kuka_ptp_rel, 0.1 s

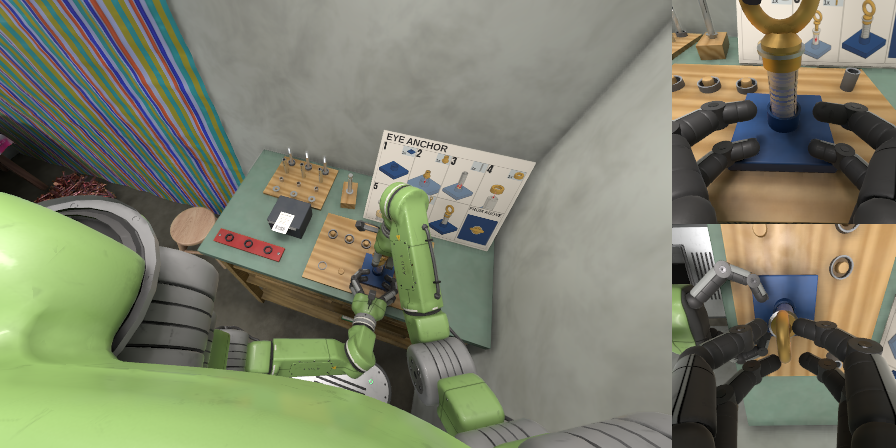R joints -29 -5 35 86 112 158 140, 425 -8 152, 0 1 -100, 100 1 0, 21, tips 18 -22 147, 18 15 145, -18 22 147, -18 -11 144. L joints -69 -19 8 81 -60 -77 -143, 401 -8 51, 96 0 -28, 0 -100 0, 43, tips 18 30 131, 18 -29 130, -18 -29 130, -18 30 131. Torso joints 807. Base. Camera 95 22 838, 48 16 -86, 32 -95 0

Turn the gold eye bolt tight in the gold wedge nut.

R: GRIP(33.2)
R: SET_ring({ring_x 0.0, ring_y -1.0, ring_z 0.1})
L: GRIP(42.6)
